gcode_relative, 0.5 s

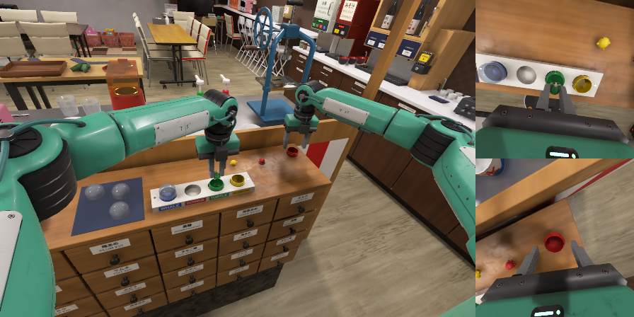R 705 -446 53, 1 -1 -100, -35 -94 1, 66. L 640 -94 79, 0 -1 -100, -13 -99 1, 20. Camera 183 110 525, 68 -40 -61, -45 -89 9

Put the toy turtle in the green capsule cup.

T1 G91 G1 X0.5 Y0.4 Z-21.5
T2 G91 G1 X-0.2 Y-1.3 Z-24.3 A0.0 B0.0 C0.0 S16.0
